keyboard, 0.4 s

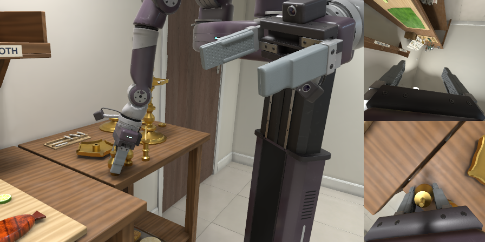R -182 375 790, -30 95 -12, -36 1 93, 43. L 60 27 317, -86 31 -41, 47 13 -88, 94. Base. Camera 403, 1 28 96, 100 -5 0

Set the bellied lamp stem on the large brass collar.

R> r16 x10
